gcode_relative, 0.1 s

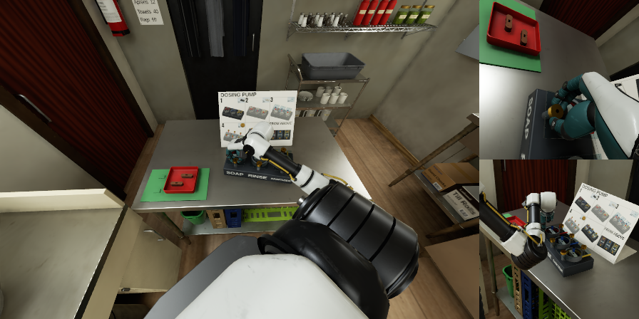R 430 -348 106, 0 0 -100, 94 34 0, 17, tips 13 30 124, 24 63 125, 5 62 125, -10 41 57, -22 41 52. Base. Head -40 50. Camera 50 -56 682, 49 -41 -77, -64 -77 0

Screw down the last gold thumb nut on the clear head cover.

G91 G1 X0.0 Y0.0 Z0.0 A0.2 B0.1 C-10.6 S2.3
M100 (little) -0.3 1.0 -1.1
